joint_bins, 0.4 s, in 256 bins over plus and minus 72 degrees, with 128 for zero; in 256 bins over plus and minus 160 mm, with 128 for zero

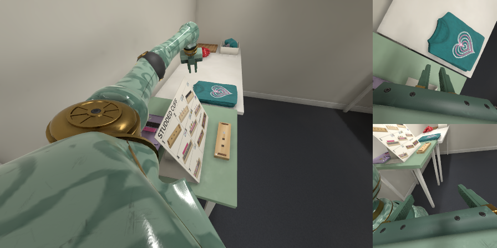R joints -39 40 11 128 -94 54 -95, 276 -215 70, 42 81 -42, 89 -45 3, 110. L joints 85 63 -53 38 90 -95 -120, 525 720 248, 29 24 -93, 85 -51 13, 22. Torso joints 332. Base. Head 60 45. Camera 109 71 571, 35 62 -70, 87 -50 0

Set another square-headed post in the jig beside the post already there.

128 128 128 128 128 128 128 255 124 132 146 119 123 122 110 52 128 128 128 128 128 128
